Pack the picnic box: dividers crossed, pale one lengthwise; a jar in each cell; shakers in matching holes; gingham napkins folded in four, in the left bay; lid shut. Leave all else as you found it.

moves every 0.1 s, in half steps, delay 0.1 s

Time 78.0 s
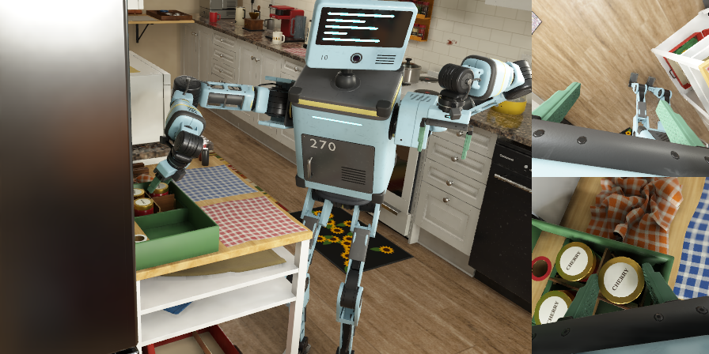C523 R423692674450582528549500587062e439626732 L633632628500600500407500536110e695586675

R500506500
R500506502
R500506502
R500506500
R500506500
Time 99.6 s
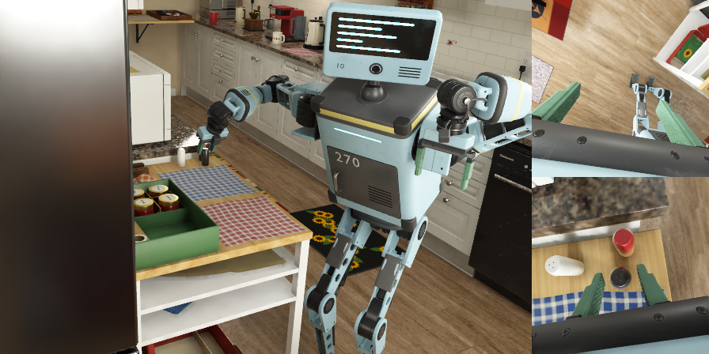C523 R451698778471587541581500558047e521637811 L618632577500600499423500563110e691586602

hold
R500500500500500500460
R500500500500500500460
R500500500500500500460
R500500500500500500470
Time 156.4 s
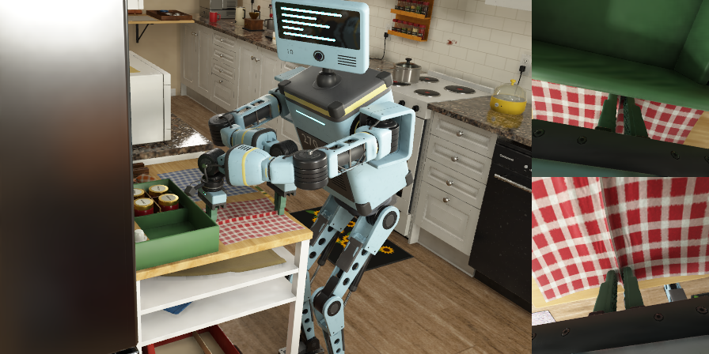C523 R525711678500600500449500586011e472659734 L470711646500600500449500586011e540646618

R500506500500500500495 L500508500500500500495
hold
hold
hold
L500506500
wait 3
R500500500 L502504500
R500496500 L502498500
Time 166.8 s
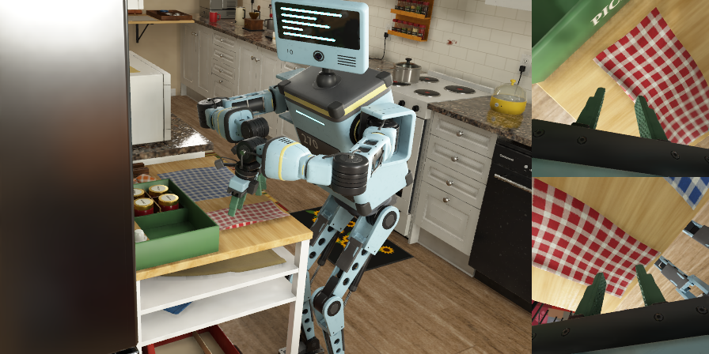C523 R508695685516599495531500595044e459649752 L489696643481598509539500592044e565640600

R469504499497532495500 L522504516500528502500
R468506495497532497500 L522504516500528502500
R465506491498532498500e494498520 L520504516502528502500
R466506487497532497500 L520506516502530502500
R466506485497532497500 L520508516502530502500
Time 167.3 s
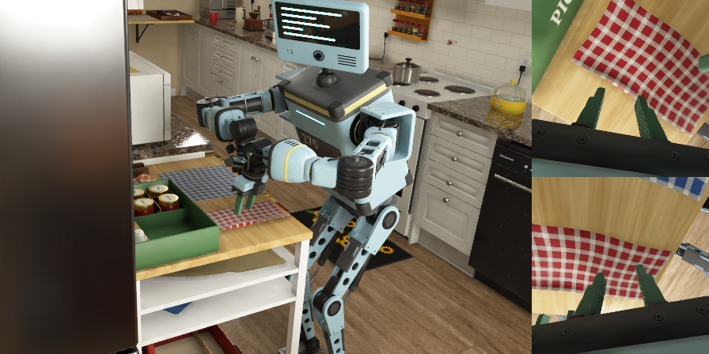C523 R499697684516598487559501581044e457651760 L494697648482597514563500578044e568641598

R470508486497532497503 L520510518502528502503
R470508486497534497500 L520508518502528502500
R470508486497532497500 L522508516500528502500
R477506487498526498500 L518506515500524502500
R483504489498522498500 L513506512502518502500e504496499
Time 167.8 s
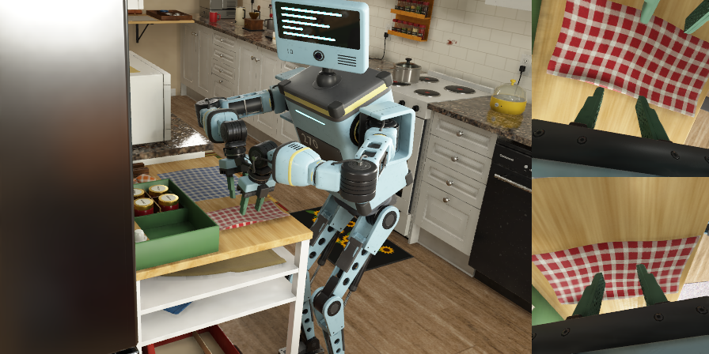C523 R491699680515597480580500559047e456653764 L500699652485597520581501558047e571643598

R488504492500516500500 L510504508502512500500e502496500
R491502496500508500500 L505502505500508500500
hold
L500500500
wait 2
R500506502 L500504502
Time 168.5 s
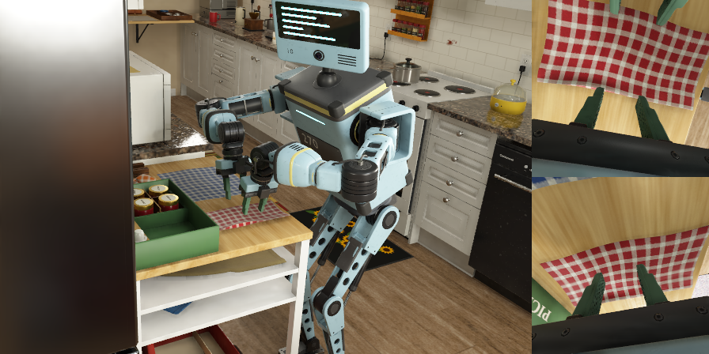C523 R488699679513597478586500551047e456653764 L502700654486597522586501551047e571643597

R500512502 L499510504
R501522504 L495522507
R501530506 L492530510
R500534508498502500500 L492532512
R500532508 L494530511502500500500
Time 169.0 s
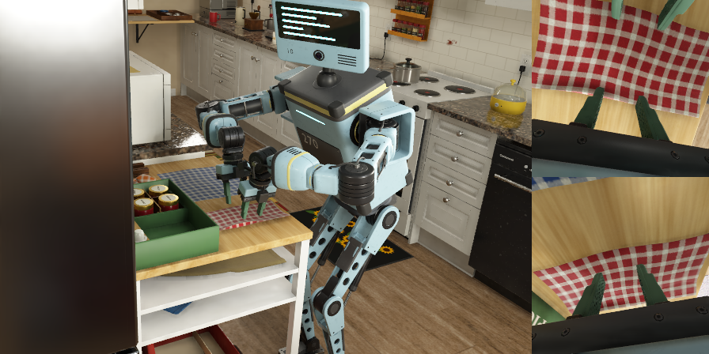C523 R489705680513597478586500551047e457656765 L501705656487597522586501551047e570646598

R501526506500500500500 L495524507
R501516504 L497514505
L498506502
L500502500500498500497
L500500500500500500496
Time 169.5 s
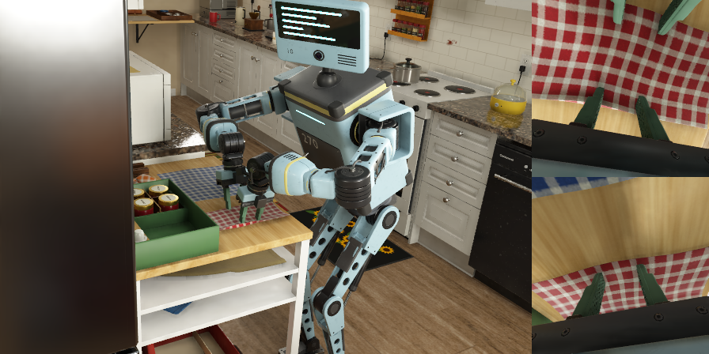C523 R489709681513597478586500551047e457659767 L500710657487597523586500551047e568649599

L500500500500500500500
L500500500500500500503
hold
hold
hold
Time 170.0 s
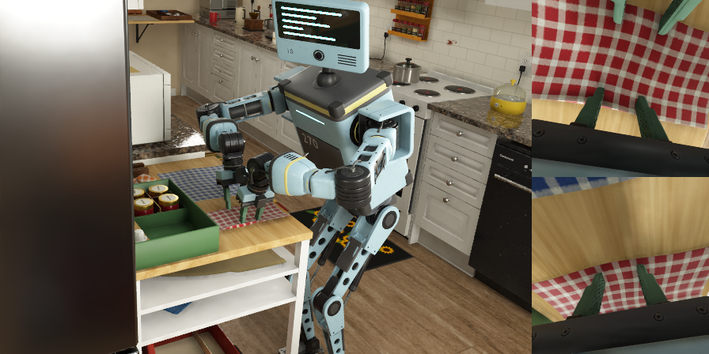C523 R489709681513597478586500551047e457659767 L500710657487597523586500551046e568649599

R500502500 L500502500
R502504498 L500504500
R502508498 L498506500
R502508498 L498508502
R500508500500500500497 L500508502
R500508500500500500496
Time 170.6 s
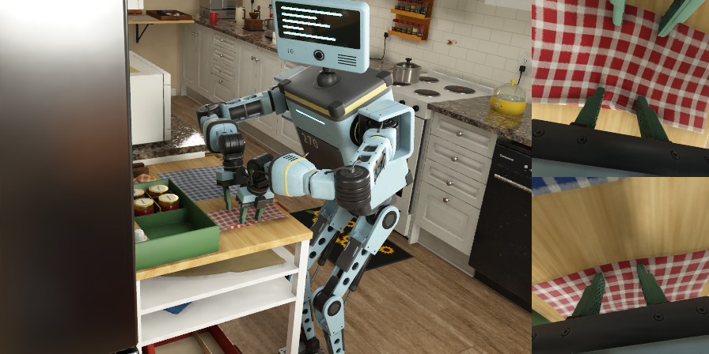C523 R489710681513597478586500551046e457659767 L500711657487597522586500551046e568649600

L500506500
R500508500500500500503
hold
hold
R500506500500500500495 L500506500500500500495
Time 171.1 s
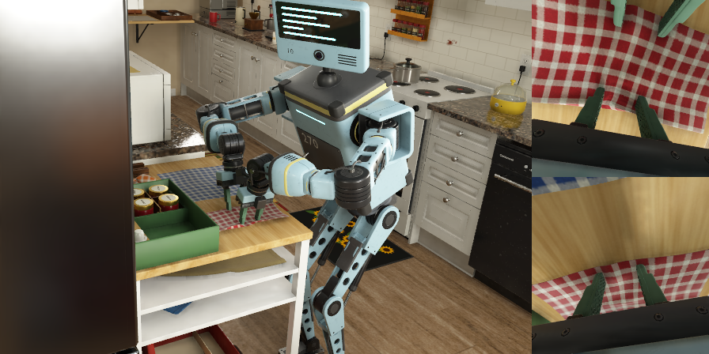C523 R489710681514596477586500551046e457659767 L500711657487597523586500551046e568649600

hold
hold
R498508500
R498508500500500502495 L500508500500500500495
hold
L500506500
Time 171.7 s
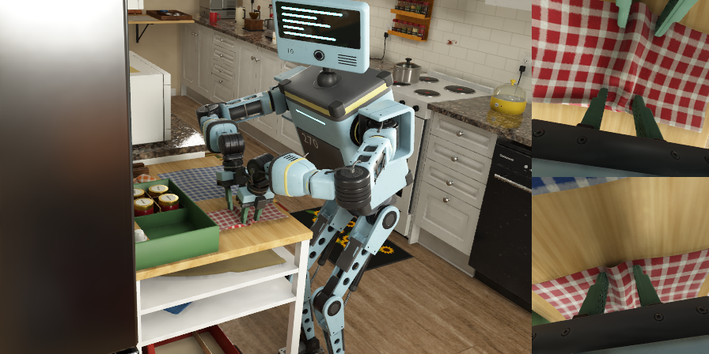C523 R489710681514596478586500551036e457659767 L500711658486596522586500551036e568649600

L500506500500500498497
R498506500500500500494 L500508500500500498494
hold
R498508498 L500506500
hold
R498508500500500502495 L500506500500500500495
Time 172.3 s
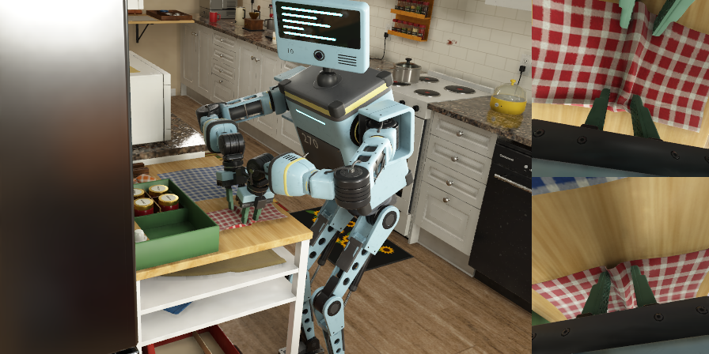C523 R489710681514596478586500551031e457659767 L500711658487597522586500551031e568649600

L500508500
R498506500
hold
R498508500500502500495 L500506500500500500495
hold
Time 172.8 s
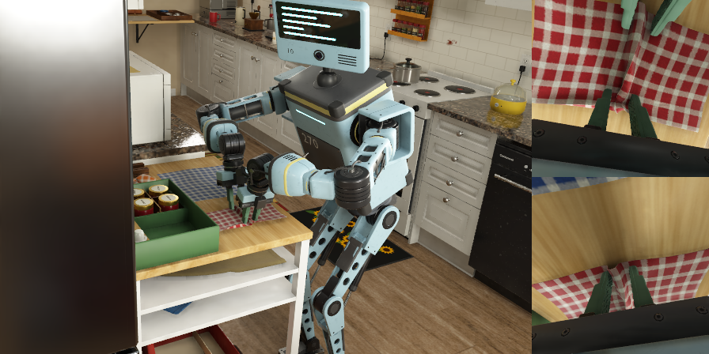C523 R489710681513597478586500551021e457659767 L500711658487597522586500551021e568649600

R498508500500500500500
L500508498
R498508500500500500495 L500508498500500498494
hold
R498508498500500502497
hold
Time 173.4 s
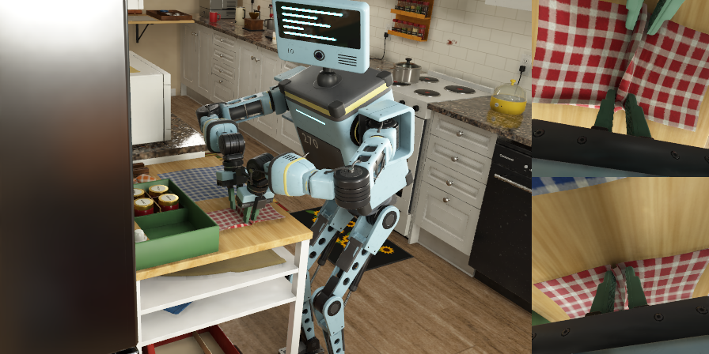C523 R489710681514596477586500551017e457659767 L500711658487597522586500551016e568649600

R498508500500500500497 L500508500500500500495
hold
L500506500
hold
R498508500500500500497 L500508500502500500496
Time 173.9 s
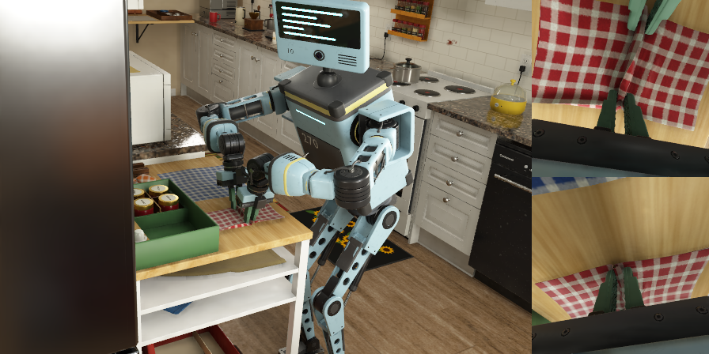C523 R489710681514596477586500551012e457659767 L500711658487597522586500551012e568649600

R498508500500500502497
hold
hold
R498508500502500500495 L500506498500500498495
R498508500502500500495 L500508498500500498495
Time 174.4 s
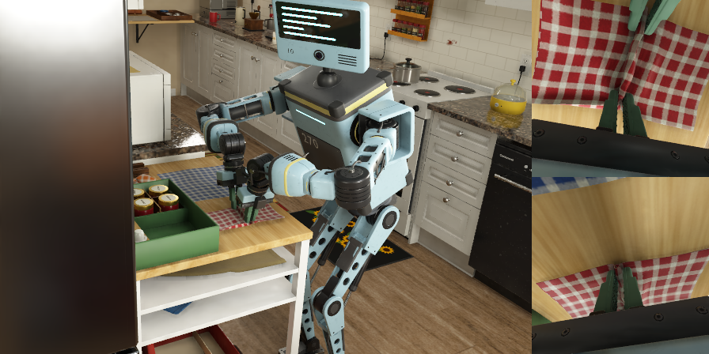C523 R489710681513596477586501551009e457659767 L500711658487596523586500551005e568649600

L500508498
hold
R498508500
hold
hold
hold
hold
hold
hold
hold
hold
R498510500
hold
R498508500
hold
hold
hold
hold
hold
hold
hold
hold
hold
hold
hold
R498510500
hold
R498508500
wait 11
R498510500
hold
R498508500
hold
hold
hold
hold
hold
hold
hold
hold
hold
hold
R498504500 L500502498
R498500500 L500496498
R498488500 L500486498
R500474500 L502474498
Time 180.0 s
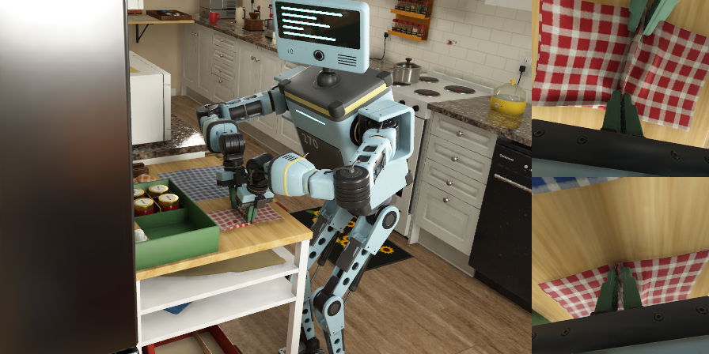C523 R489710681513597478586500551008e457659766 L499710658487597523586499551003e568649600

R500460500 L502462500
R500454500 L502454500
R498452500 L502452498498500500500
R498452500 L500452498
R500452502 L502452500
